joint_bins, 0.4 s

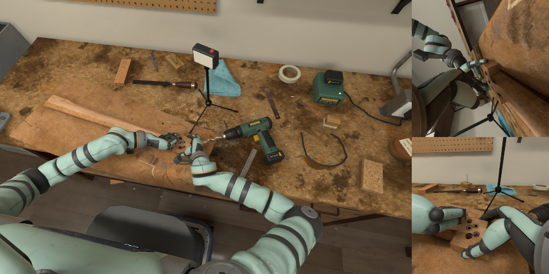R joints 37 45 -67 119 16 -61 139, 423 -39 27, 16 69 -71, 97 -22 1, 67, tips 13 -2 105, 18 78 106, 3 78 106. L joints 25 33 -43 110 65 -39 -75, 442 3 57, 79 -35 -50, 38 92 -5, 0, tips 13 -31 104, 13 -49 106, 5 -37 60. Torso joints 334. Base. Camera 119 -211 750, 44 12 -89, 20 -98 -4

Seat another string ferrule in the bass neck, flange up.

128 128 128 128 128 128 128 164 128 128 128 128 128 128 128 128 128 135 128 117 117 137 143 99 0 128 128 128 128 128 128 128 128 128 128 128 128 128
